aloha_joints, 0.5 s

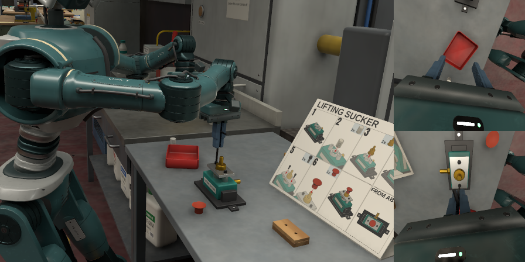R joints 87 3 -86 78 -93 93 129, 456 62 148, -1 1 -100, -81 -59 0, 4. L joints 38 68 -23 129 -90 102 -14, 350 276 188, 8 -19 -98, -91 -42 0, 64. Torso joints 431. Base. Camera 417 -1061 547, -2 95 -31, 100 4 5
[0.669, 1.187, -0.407, 2.254, -1.564, 1.786, -0.252, 0.58, 1.517, 0.046, -1.501, 1.357, -1.630, 1.619, 2.249, 0.04, 0.431, 0.000, 0.000, 0.000]

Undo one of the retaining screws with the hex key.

[0.669, 1.187, -0.407, 2.254, -1.564, 1.786, -0.252, 0.58, 1.504, 0.048, -1.506, 1.359, -1.639, 1.611, 2.427, 0.00, 0.431, 0.000, 0.000, 0.000]
